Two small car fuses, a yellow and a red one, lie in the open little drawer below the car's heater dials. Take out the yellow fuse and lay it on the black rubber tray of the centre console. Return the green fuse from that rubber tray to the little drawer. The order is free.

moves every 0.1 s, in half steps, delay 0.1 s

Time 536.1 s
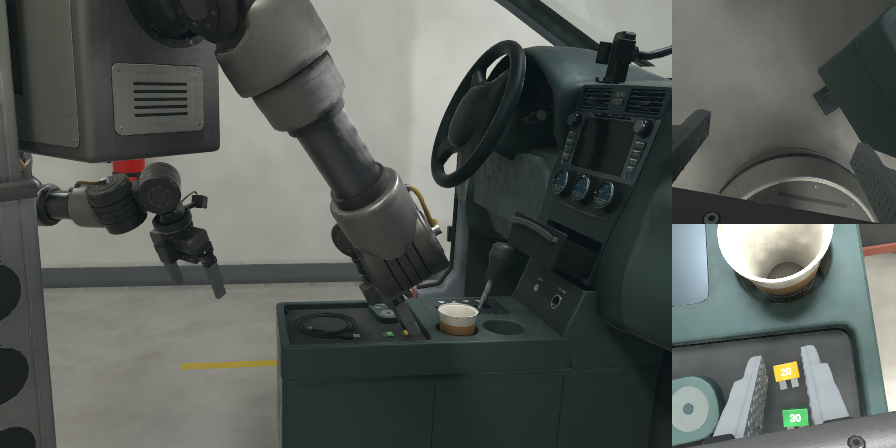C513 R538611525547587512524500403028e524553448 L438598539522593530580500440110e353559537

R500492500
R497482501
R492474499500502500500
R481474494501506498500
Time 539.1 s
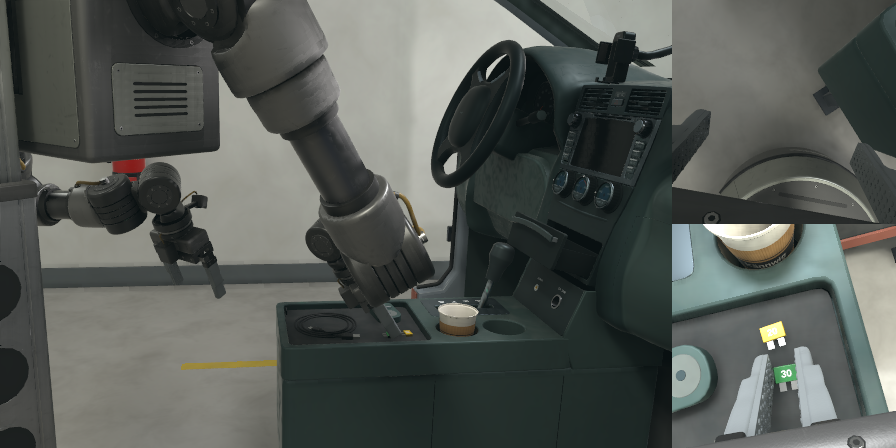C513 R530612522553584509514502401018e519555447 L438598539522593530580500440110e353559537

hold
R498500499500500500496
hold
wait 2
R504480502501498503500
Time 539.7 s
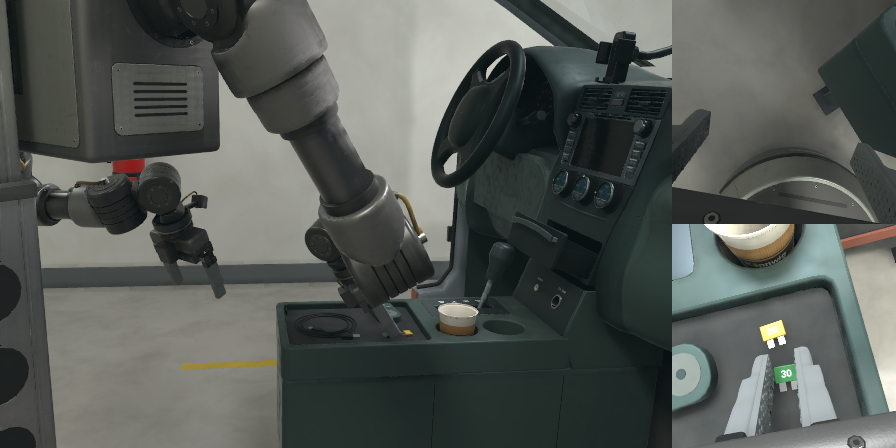C513 R530612522553584509514502401018e519556447 L438598539522593530580500440110e353559537

R509460504502496505500
R519436506505494509500e466520493
R532422508505494509500
R551416509505494509500
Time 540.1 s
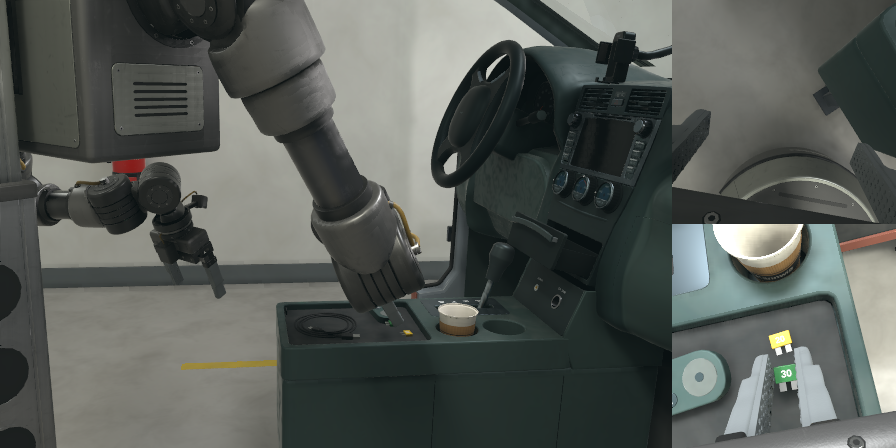C513 R533602523548587513518505402018e513559446 L438598539522593530580500440110e353559537

R566420510504494506500
R579426509504494506500
R587432512503496503500
R588434513503496503500
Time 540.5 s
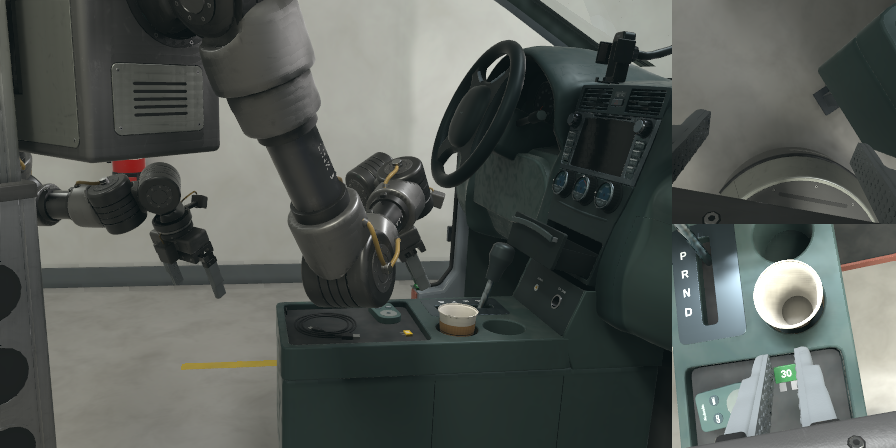C513 R545588525543589517521508403018e508560450 L438598539522593530580500440110e353559537

R590434514503496503500
R591438512504496506500
R592440510502498505500
R594444509500498504500
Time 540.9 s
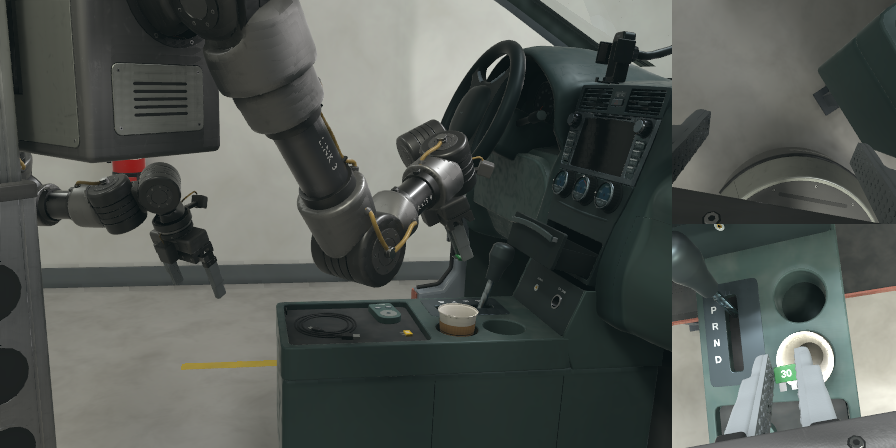C513 R563575528539590520524511403018e512553460 L438598539522593530580500440110e353559537

R597446508497500503500
R600450507494500504500
R601454505494502504500e589414516
R595464507495502506500
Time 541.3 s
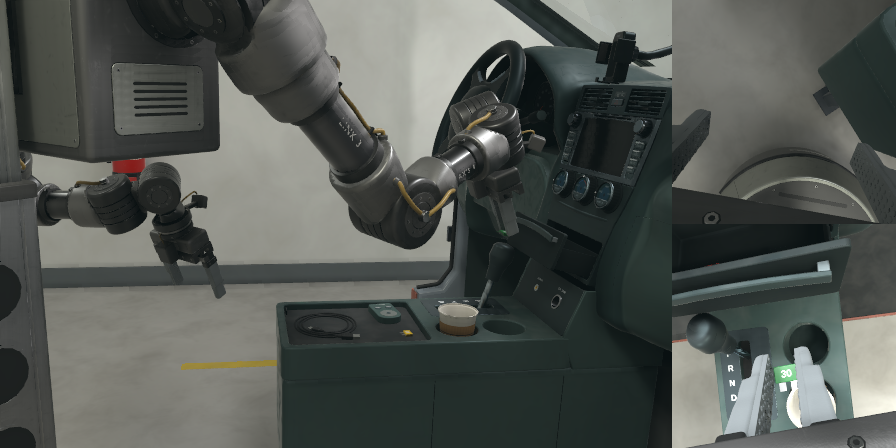C513 R583564530536592518524510403018e525541467 L438598539522593530580500440110e353559537

R589472507495500506500
R580482507493500506500
R571490508493500506500
R546496505
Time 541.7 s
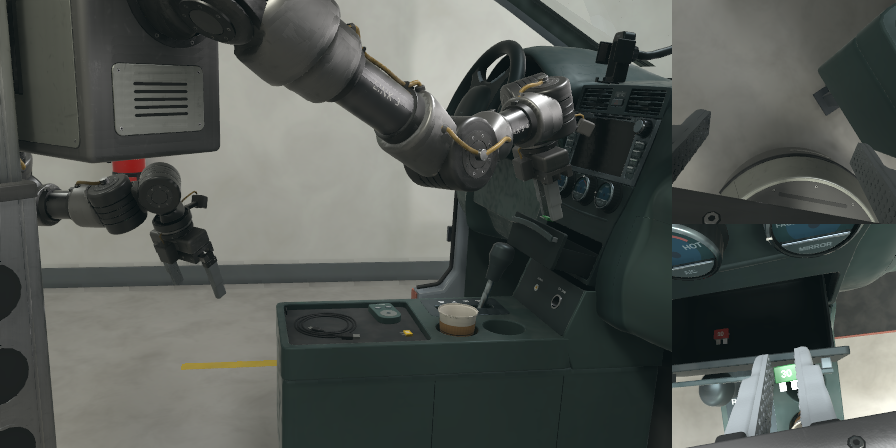C513 R601558531532594513523506403018e543521468 L438598539522593530580500440110e353559537

hold
hold
R498500499
R500504500
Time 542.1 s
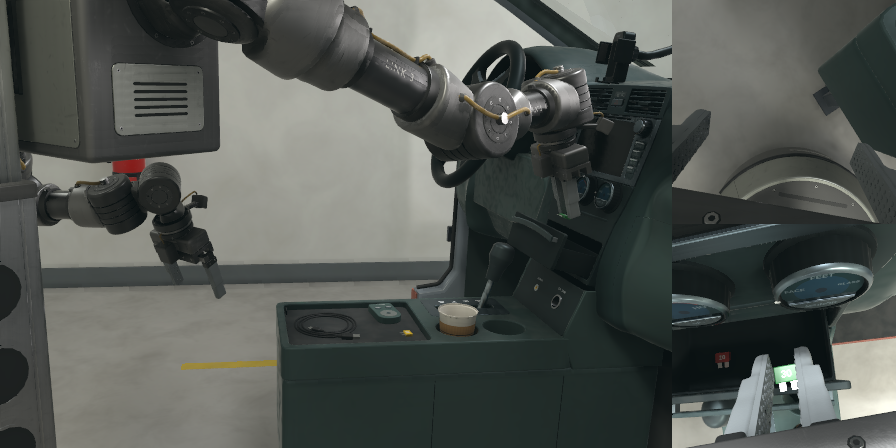C513 R607557532530595512523505403018e547514468 L438598539522593530580500440110e353559537

R505526502500502500500
R511552505499502497500
R509566504
R505566504
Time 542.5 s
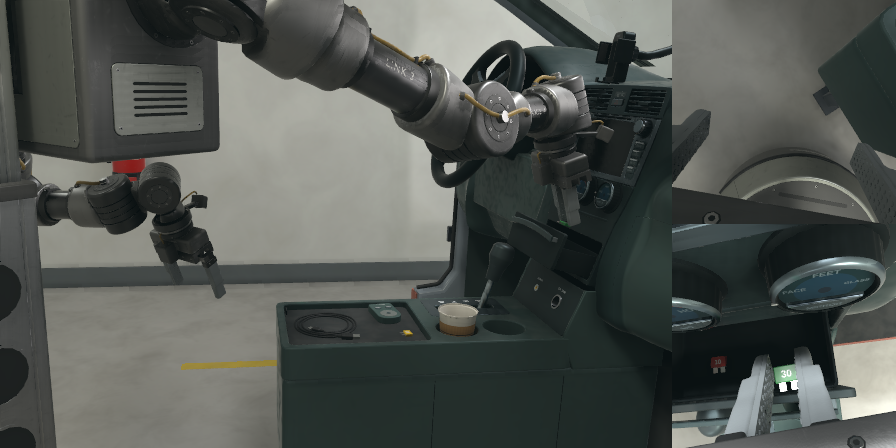C513 R608562532531595511522505403018e547514468 L438598539522593530580500440110e353559537

R503556503 L500500500
R505546504
R507536503
R507530503
